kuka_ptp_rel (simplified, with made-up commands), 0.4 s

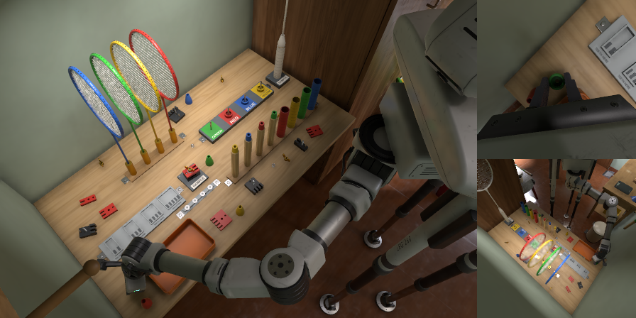R joints -54 93 111 75 95 55 139, 887 214 54, 33 9 -94, 27 -96 0, 30. Torso joints 611. Base. Camera 574 429 1092, 0 -52 -85, -100 0 0

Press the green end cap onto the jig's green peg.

PTP_REL {A1 -1.13, A2 5.64, A3 -1.69, A4 12.24, A5 1.15, A6 3.19, A7 -10.73}
GRIP(20.0)
